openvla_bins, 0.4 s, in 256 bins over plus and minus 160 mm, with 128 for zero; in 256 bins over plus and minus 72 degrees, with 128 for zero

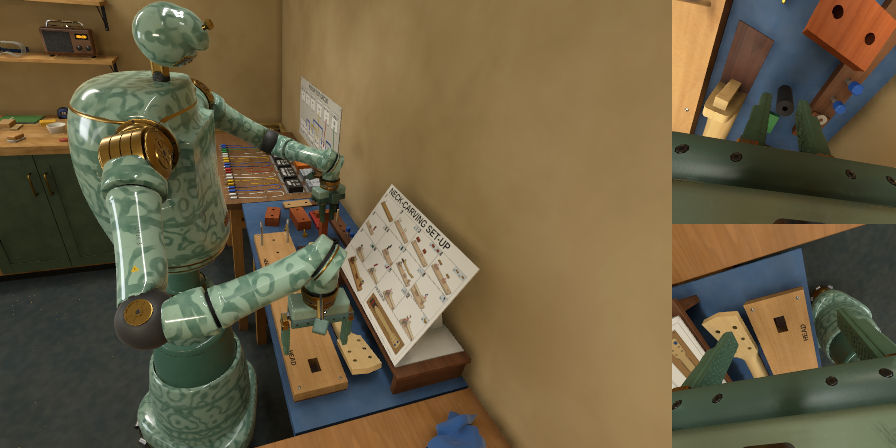R -42 242 754, -8 86 51, -96 8 -28, 110. L -32 -23 1310, -8 86 51, 82 -24 52, 28. Base. Camera 1656, 8 -86 -51

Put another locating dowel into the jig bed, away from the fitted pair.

128 128 128 128 128 128 255 148 90 196 128 128 128 64 128 128 128
